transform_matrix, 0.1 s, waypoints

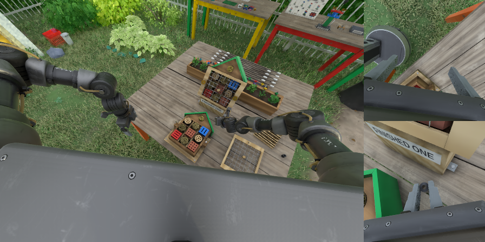R 597 -210 57, 63 14 -76, 22 -98 0, 18. L 390 325 231, 0 -1 -100, 100 7 0, 110. Base. Camera 115 8 847, 48 6 -88, 12 -99 0
right matrix: 0.743 0.220 0.631 0.597 0.168 -0.975 0.143 -0.210 0.647 0.000 -0.762 0.057; gripper: 0.018
left matrix: -0.067 0.998 0.000 0.390 0.998 0.067 -0.005 0.325 -0.005 0.000 -1.000 0.231; gripper: 0.110
base: 0.000 0.000 0.000

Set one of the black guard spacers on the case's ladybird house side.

right matrix: 0.744 0.220 0.631 0.593 0.168 -0.975 0.143 -0.212 0.647 -0.001 -0.762 0.061; gripper: 0.009
left matrix: -0.078 0.997 -0.003 0.390 0.997 0.078 0.001 0.325 0.001 -0.003 -1.000 0.231
